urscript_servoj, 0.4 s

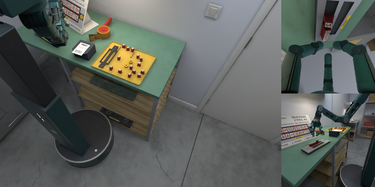R joints -39 30 91 0 -96 -101, 421 401 1004, -25 62 -74, -78 32 53, 26, tips 0 -21 153, 18 10 153, -18 11 153. Torso joints 756. Base. Camera -354 -683 1836, 52 21 -82, 44 -90 5
servoj([-0.6875, 0.5184, 1.5809, 0.0070, -1.6745, -1.7634])
rq_move(211)
set_thumb([0.000, -0.021, 0.153])
set_index([0.018, 0.010, 0.153])
set_middle([-0.018, 0.011, 0.153])
set_torso([0.756])
set_base([0.000, 0.000, 0.0000])

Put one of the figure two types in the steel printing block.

servoj([-0.7640, 0.5684, 1.5629, -0.0249, -1.6004, -2.4661])
set_index([0.019, 0.010, 0.153])
set_middle([-0.019, 0.011, 0.153])
set_base([0.000, 0.000, -0.0005])
